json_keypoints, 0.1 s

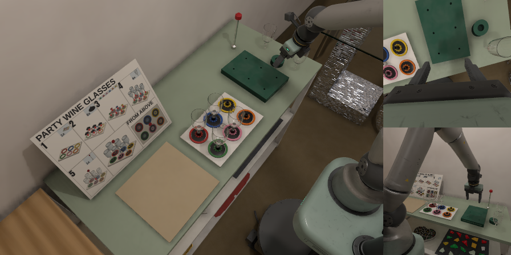R 480 -260 192, 27 -5 -96, -21 -98 0, 76. Camera 232 568 976, 35 -40 -85, -76 -65 -1
{"arm": {"points": [447.5, -253.8, 307.3, 489.6, -212.9, 192.1, 469.8, -307.2, 191.6]}}

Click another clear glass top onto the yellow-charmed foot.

{"arm": {"points": [444.6, -303.1, 299.0, 489.7, -265.5, 183.8, 464.2, -358.5, 183.9]}}
